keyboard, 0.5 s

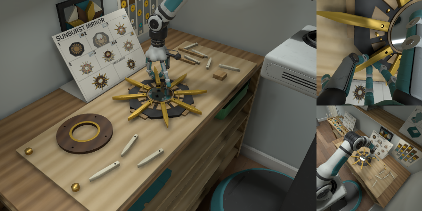R -2 687 1099, -2 100 -1, -99 -2 -14, 20, tips 0 -15 148, 113 -36 129, 11 16 148, -11 16 148, -113 -37 129. Base. Camera 743, 0 62 78, 100 -1 0

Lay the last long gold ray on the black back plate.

> a1 f12 x15
